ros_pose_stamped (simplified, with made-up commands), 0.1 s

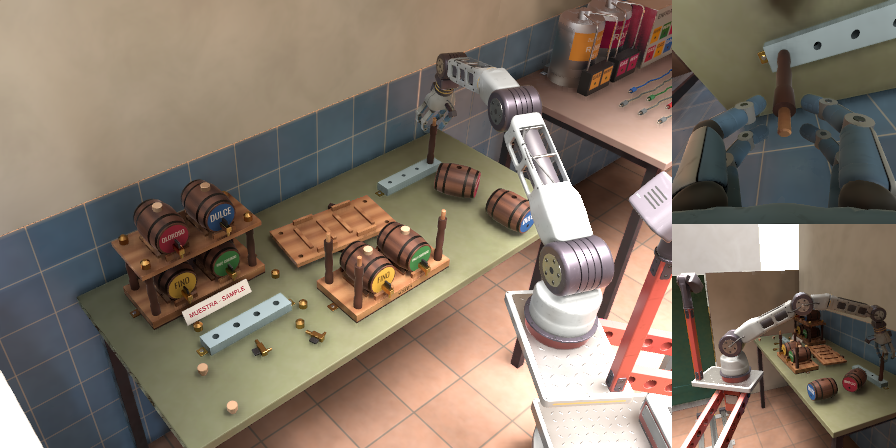R 484 -803 173, 10 -29 -95, 93 35 -1, 36, tips 19 -26 147, 18 26 147, -18 26 146, -18 -26 146. Base. Camera 925 1134 1329, -5 -78 -63, -100 6 0
pose: {position: {x: 0.4835, y: -0.8033, z: 0.1733}, orientation: {x: 0.561, y: 0.813, z: -0.091, w: 0.127}}
gripper: {position: 0.0361}
thumb: {thumb_x: 0.0186, thumb_y: -0.0261, thumb_z: 0.1469}
index: {index_x: 0.0184, index_y: 0.0261, index_z: 0.1468}
middle: {middle_x: -0.0184, middle_y: 0.0261, middle_z: 0.1464}
ring: {ring_x: -0.0184, ring_y: -0.0260, ring_z: 0.1463}
base: {forward: 0.0000, left: 0.0000, turn_left: 0.000}

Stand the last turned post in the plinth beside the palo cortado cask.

pose: {position: {x: 0.4837, y: -0.8036, z: 0.1712}, orientation: {x: 0.561, y: 0.813, z: -0.091, w: 0.127}}
gripper: {position: 0.0363}
thumb: {thumb_x: 0.0187, thumb_y: -0.0261, thumb_z: 0.1472}
index: {index_x: 0.0184, index_y: 0.0259, index_z: 0.1468}
middle: {middle_x: -0.0184, middle_y: 0.0265, middle_z: 0.1465}
ring: {ring_x: -0.0184, ring_y: -0.0263, ring_z: 0.1464}
